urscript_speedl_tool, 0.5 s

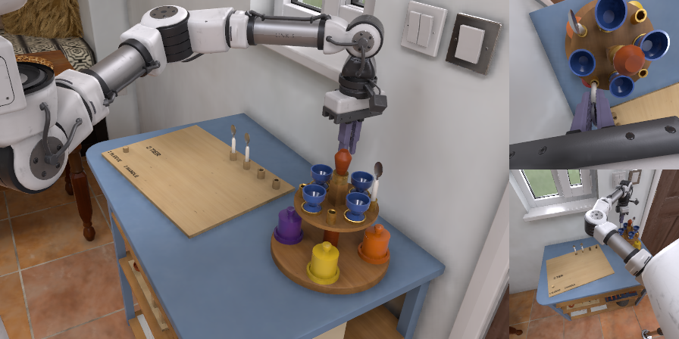R 201 427 807, 0 100 0, -88 0 -47, 8. Base. Camera 644, 2 51 86, 100 -3 0

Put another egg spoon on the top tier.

speedl(in_tool([0.001, 0.000, 0.021, -0.01, -0.01, -0.02]), a=5)
rq_move(254)
set_base([0.000, 0.000, 0.000])
